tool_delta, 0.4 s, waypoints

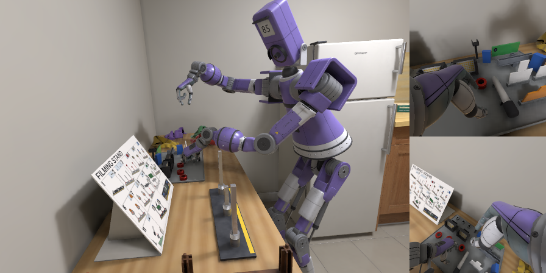R -114 120 1230, 6 97 -25, -97 0 -26, 11, tips 15 28 124, 15 65 125, 6 43 74, -10 41 65. L -107 440 1178, -5 90 44, 99 0 12, 33, tips 15 -13 124, 15 -80 125, 6 -43 75, -10 -40 66. Base. Camera 1283, -2 25 97, 100 6 0

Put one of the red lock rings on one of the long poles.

R500500500500500500499t500500500i500500500m500500500r500500500 L393460435523500454501t500500500i500500500m500500499r500500501 B500500500
